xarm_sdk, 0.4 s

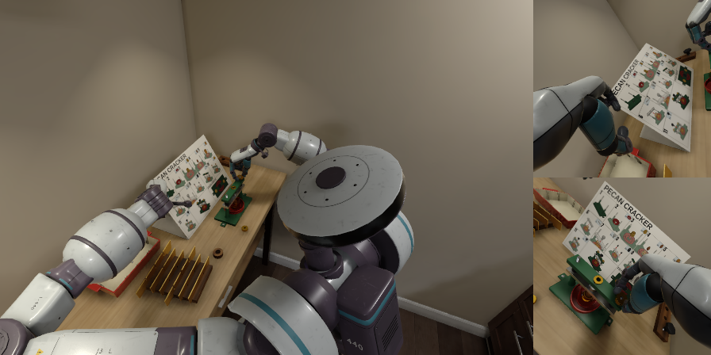R 719 -318 160, 0 0 -100, 80 60 0, 0, tips 4 46 153, 39 72 154, 9 55 88. L 730 80 233, 33 -7 -94, -84 43 -32, 23, tips 24 -28 133, 25 -89 136, 9 -54 93. Base. Camera -61 406 1011, 51 -59 -63, -73 -68 6
right.set_servo_cartesian([718.6, -318.5, 160.2, 179.9, 0.1, 127.1])
right.set_gripper_position(0)
right.move_thumb(4.5, 46.1, 153.0)
right.move_index(39.0, 72.3, 154.0)
right.move_middle(8.7, 55.4, 87.7)
left.set_servo_cartesian([730.4, 79.7, 233.3, -161.0, 4.9, -115.3])
left.set_gripper_position(165)
left.move_thumb(24.1, -27.9, 132.9)
left.move_index(24.8, -88.7, 135.5)
left.move_middle(8.6, -54.3, 92.6)
base.move(0.0, 0.0, 0.0)

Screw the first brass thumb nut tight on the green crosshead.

right.set_servo_cartesian([718.6, -318.0, 160.3, 179.9, 0.1, 127.1])
right.move_thumb(20.2, 53.3, 150.8)
right.move_index(30.5, 64.8, 150.4)
right.move_middle(8.7, 55.3, 87.7)
left.set_servo_cartesian([730.4, 79.9, 233.3, -161.0, 4.9, -115.3])
left.set_gripper_position(162)
left.move_thumb(24.2, -28.0, 132.9)
left.move_index(24.7, -89.4, 135.4)
left.move_middle(8.6, -54.5, 92.2)
base.move(-0.1, -0.1, 0.0)
